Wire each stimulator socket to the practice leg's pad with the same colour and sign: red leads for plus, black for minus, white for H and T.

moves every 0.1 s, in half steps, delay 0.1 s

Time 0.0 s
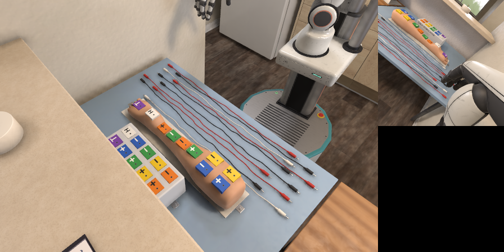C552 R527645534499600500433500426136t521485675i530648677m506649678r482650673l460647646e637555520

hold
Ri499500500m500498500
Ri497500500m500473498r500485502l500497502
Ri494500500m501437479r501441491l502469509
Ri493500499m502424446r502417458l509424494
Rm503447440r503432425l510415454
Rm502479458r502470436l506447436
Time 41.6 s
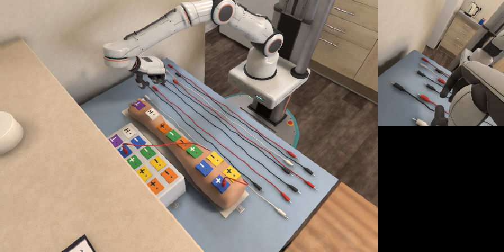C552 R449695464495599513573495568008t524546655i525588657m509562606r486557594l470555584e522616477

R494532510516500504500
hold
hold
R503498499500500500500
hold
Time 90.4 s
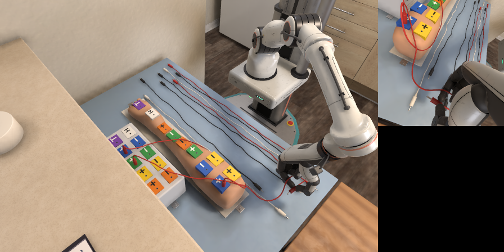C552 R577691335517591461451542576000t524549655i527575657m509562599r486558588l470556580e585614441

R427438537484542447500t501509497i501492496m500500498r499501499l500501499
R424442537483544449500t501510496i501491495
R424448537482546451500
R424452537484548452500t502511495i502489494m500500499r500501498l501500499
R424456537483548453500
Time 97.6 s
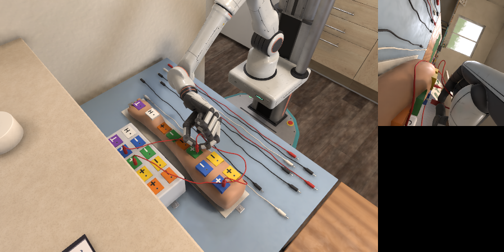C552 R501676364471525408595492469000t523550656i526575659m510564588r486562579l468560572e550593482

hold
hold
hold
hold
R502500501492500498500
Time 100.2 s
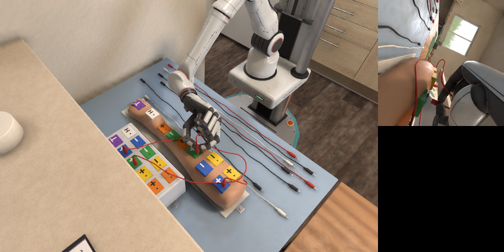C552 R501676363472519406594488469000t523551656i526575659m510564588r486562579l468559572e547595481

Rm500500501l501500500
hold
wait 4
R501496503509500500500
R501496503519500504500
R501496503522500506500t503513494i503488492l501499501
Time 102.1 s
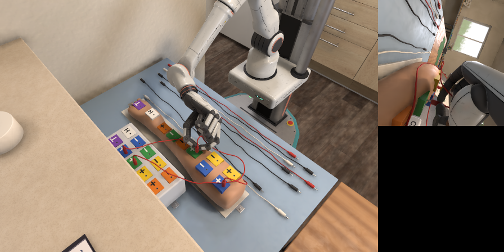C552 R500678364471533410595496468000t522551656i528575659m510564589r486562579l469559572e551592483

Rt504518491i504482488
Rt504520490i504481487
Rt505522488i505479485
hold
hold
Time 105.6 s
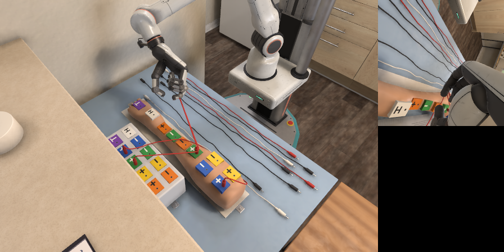C552 R471672421482563424589543514009t524546655i524590658m509562606r486557594l469555585e549590496

R430508608548482516500i500499500
R434518593549486514500
R437520588551490511500
R438524589552492509500
R438528589552494506500
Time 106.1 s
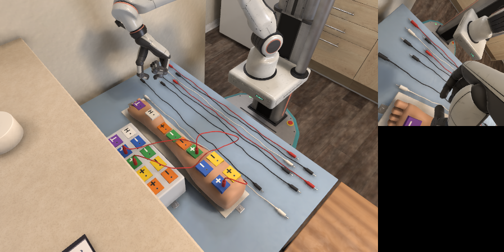C552 R452676451482587455580540545007t524546655i525587656m509562606r486557594l469555585e539596494

R438536586553496504500
R439546583555496504500
R445558577556496502500
R450570568556498499500
R463580550545498498500
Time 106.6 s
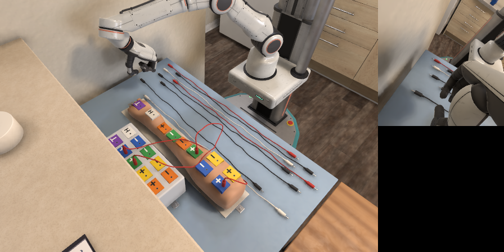C552 R436689476482598500576514563007t524546655i525587657m509562606r486557594l469555585e524609488

R480580528533496498500
R492550514521496500500
R498518503
hold
hold
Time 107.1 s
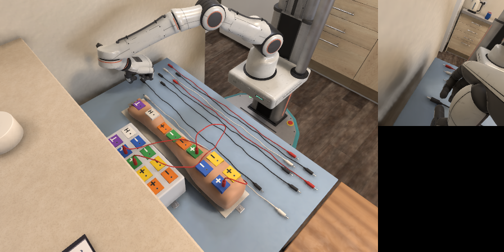C552 R431702483483597520575500566007t524546655i525587657m509562606r486557594l469555585e515622482

hold
hold
R503500499
hold
R503498499
R503498499
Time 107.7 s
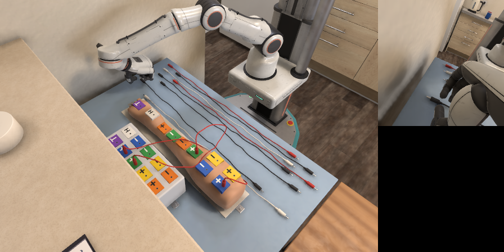C552 R432703483483597519575500566007t524546655i525587657m509562606r486557594l469555585e515622482

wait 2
R510518519
R515534534
R514536528
R511530513
R505526503
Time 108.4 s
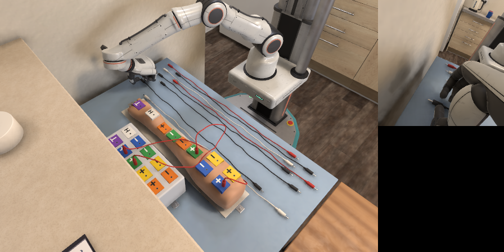C552 R434709488483597519575500566007t524546655i525587657m509562606r486557594l469555585e516620484

R503522499
R503514499
hold
hold
Rt499502500i500497500
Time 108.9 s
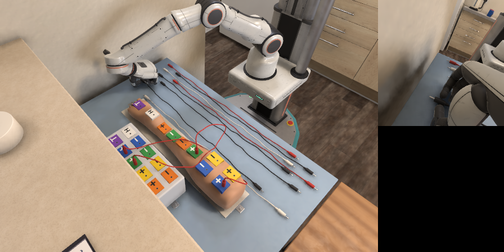C552 R434714488483597519575500566007t525546654i525587656m509562606r486557594l469555585e515621484

R502500501t500504500i501495500
hold
Rt500503500i500495500
Rt500503500i500495500
Ri500495500
Rt500498500i500499500
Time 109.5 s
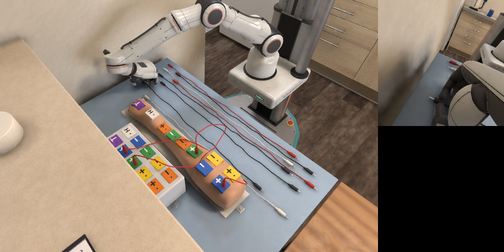C552 R434714488483597519575500566000t525550654i526581657m509562606r486557594l469555585e515621484

Rt500502499i500497498m500500498r500500499l501500499
Rt500506497i501494496m500499495r500500496l501501496
Rt501510496i502491495
Rm500500495r500500496l501501496
Rt501509496i501491496m500500495r500500496l501501496
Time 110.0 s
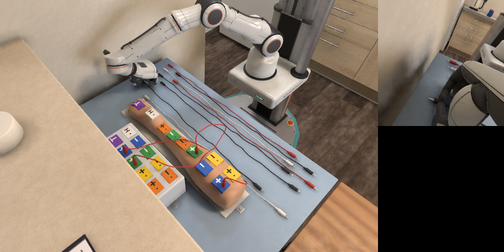C552 R434714488483597519575500566000t524552653i526578656m509561601r486557590l470556582e515621484

Rt501507497i501493497m500500495r500500496
Rt501504499i501496499m500500496r500501496l500501497
Rt501503499i501497499m500500496r500501496l500501497
R504494497t501504499i501496498m500500496r499501496l500501497
R514468480498500499500t501507497i501493496m500501497r499501497l500501497
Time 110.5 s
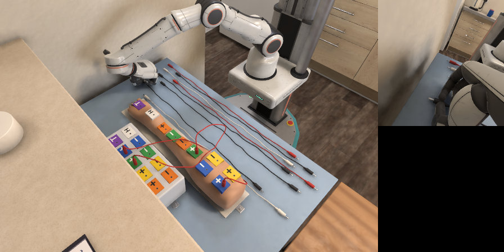C552 R434714488483597519575500566000t525552654i526578656m509561594r486558584l470558576e515621484

R528436458493502501500t501508497m500501497r499501497l500501497
R539416439474508501500t501510496i501491496m500502498r500502498
R544414431455512502500t501511495i502489495m500502498
R544418426446512502500t502513494i503487493r500502499
R547424421444510501500t502515493i503486492
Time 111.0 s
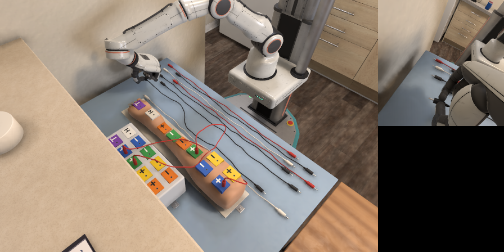C552 R441698475482598503578512561000t525552654i526578656m509563590r486560580l469559572e524610486

R546432418445510499500t502517492i502485491
R548434415446510497500t502518491i502483490
R549440413447510496500t503518491
R549444408447510493500
R551450405448508491500
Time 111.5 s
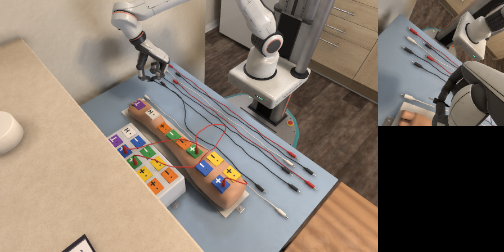C552 R454680450481589459583537541000t525553654i527578656m509564589r486561580l469559572e538597493

R551454405449508489500
R553458401449508485500
R552462400450508483500
R553468399452510480500
R553472397454510479500
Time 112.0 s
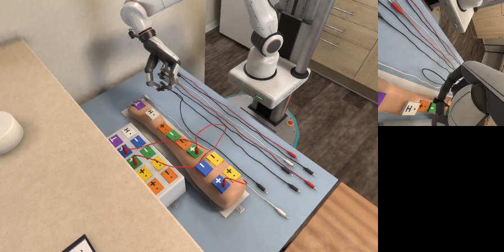C552 R468667421484565426591540515000t525553654i528578656m509564589r486561580l469559572e545592495

R554478393456510475500
R553486394458510472500
R555494391460512468500
R555502394463512468500
R549518406470510472500
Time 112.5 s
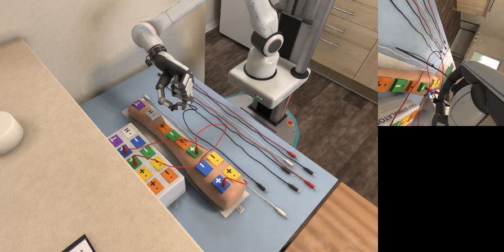C552 R482661391487538408598518494000t525553654i528578656m509564589r486561580l469559572e546592491

R537530427481508478500
R523522460489506487500
R510508487494502494500
Rt504518490
Rt504514492i501486492m500500499r499501499
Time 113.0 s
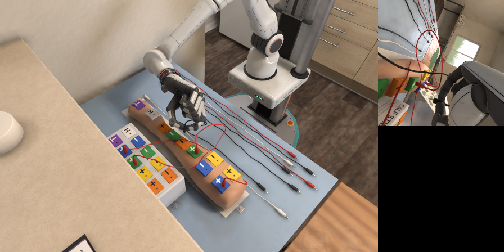C552 R490665374486526404599500486000t525553654i528578656m509564589r486561580l469559572e544595486

Rt503510495i500491495m500501498r499501498l500501499
Rt502508496i500493496
R501500503t500509497i500491496m499500500r500500499
Rm500499501
hold
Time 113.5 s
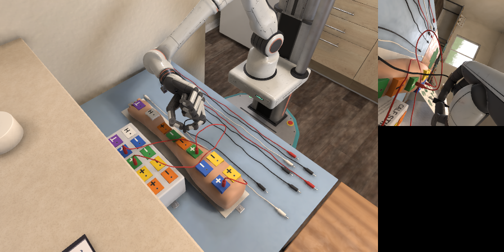C552 R490665374487525404599499486000t526552654i527578657m509565587r485561578l468560571e544595485

hold
hold
hold
hold
hold
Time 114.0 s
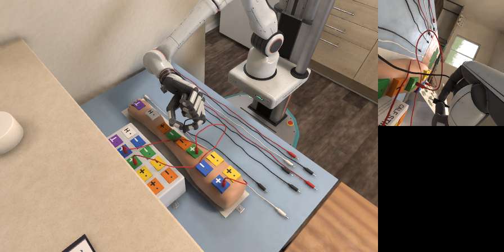C552 R490665374487525404599499486000t525553655i526578657m509564588r486561578l468560571e544595485

hold
hold
hold
hold
R500540504
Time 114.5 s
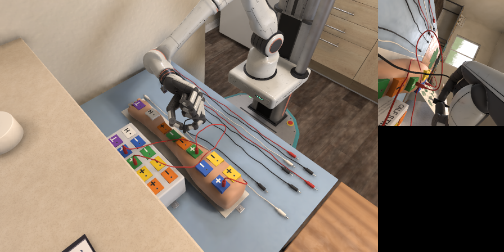C552 R490665374487525404599499486000t525553655i526578657m509564588r486561578l468560571e544595485

R500578504502500501500
R501578503t501511495i502488494r500500501l501499501
R503552504t502513494i503486493m500500501
R503530504t502515492i503485491
R501516503t501512495i502488494m500501500r500501499
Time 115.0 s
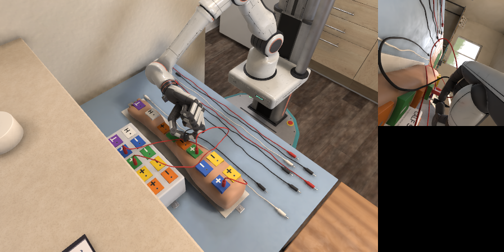C552 R490680375487526404599500486000t525552655i526578658m509564588r486561579l469560572e538599483

R500508500t501510496i502490495
R502508501
Rt501510495
R501502503
Rm500499500r499500500
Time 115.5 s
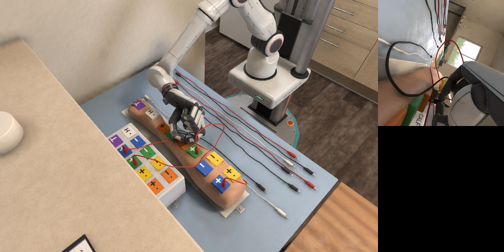C552 R490683375486526404599500486000t525553655i527578658m509565588r486562579l469559572e537600482

Rt501511495i501489494
Rt501513494i502487493
Rt502515492i503485491
Rt502517491i503483490
Rt502518491
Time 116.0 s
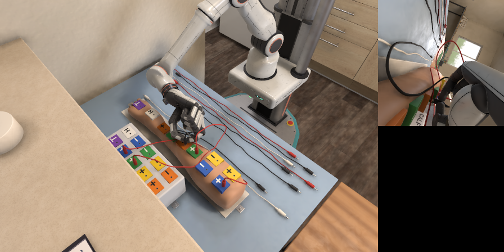C552 R490683375486526404599500486000t524553655i526578658m509564589r485561579l469559572e537600482

Rt502519490i502480488
Rt503520489i497479486
hold
Rt505519490
Rt505516492i503483490
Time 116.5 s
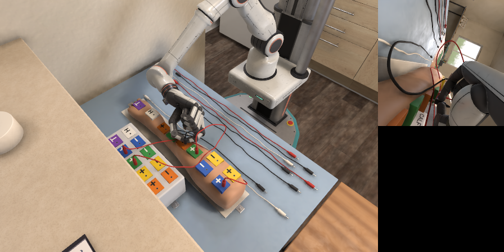C552 R490683375486526404599500486000t522554655i526578658m509564589r485561579l469559572e537600482

Rt504512494i502487492m500501499r500501499l500500499
Rt503510495i501488493
Rt504511494m499500500l501500500
R502502501t504513494i503487493m500500501
R502506501i503486492
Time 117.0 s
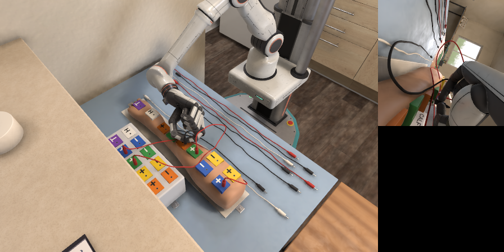C552 R490683375486526404599500486000t522553655i526578658m509565588r485562578l468559571e537600482

R501510503t504514493m500500501r500499500
R499514502t505516492i503483490
R499518502t505519490i503481488
R502520501t507521489i505478487
R502522501t507523487i505476484
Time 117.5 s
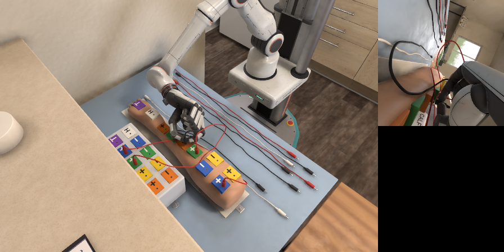C552 R490684375486526404599500486000t520553655i526578658m509564589r486561579l469559572e537601481

R500526500t508525486i506474483
R499530502
R499530502
R499530502
hold
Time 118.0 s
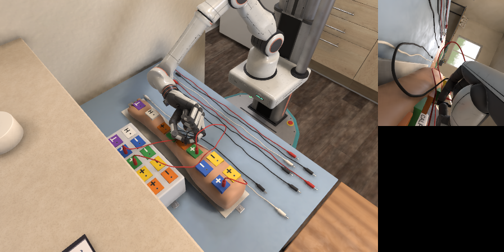C552 R490685375486525404599500486000t517555654i526578659m509564589r486561579l469559572e536601481

hold
hold
R496516503
R495518504
R494520506
